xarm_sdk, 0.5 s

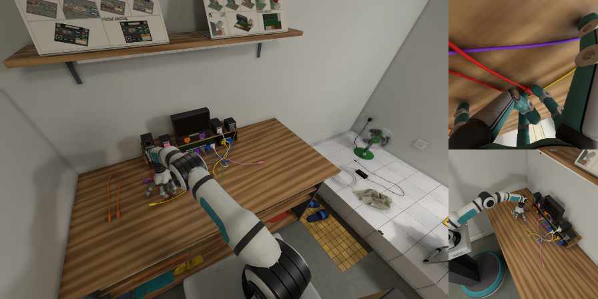R 661 212 10, -31 -4 -95, -94 -11 31, 35, tips 0 28 100, 110 -36 130, 14 20 146, -14 20 147, -112 -36 129. Base. Camera 20 155 865, 67 -30 -68, -41 -91 0
arm.set_servo_cartesian([660.5, 212.1, 10.0, 161.7, 0.0, -83.3])
arm.set_gripper_position(187)
arm.move_thumb(0.0, 27.7, 99.7)
arm.move_index(109.9, -35.8, 130.4)
arm.move_middle(14.0, 19.7, 146.3)
arm.move_ring(-14.3, 19.8, 146.6)
arm.move_little(-111.6, -36.4, 129.2)
base.move(0.0, 0.0, 0.0)

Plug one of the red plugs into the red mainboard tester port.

arm.set_servo_cartesian([660.6, 212.2, 9.7, 161.7, 0.0, -83.3])
arm.set_gripper_position(153)
arm.move_thumb(0.0, 27.7, 99.0)
arm.move_index(111.7, -36.2, 129.7)
arm.move_middle(11.0, 15.7, 146.3)
arm.move_ring(-11.3, 15.8, 146.6)
arm.move_little(-111.8, -36.4, 129.4)
base.move(0.0, 0.2, 0.0)
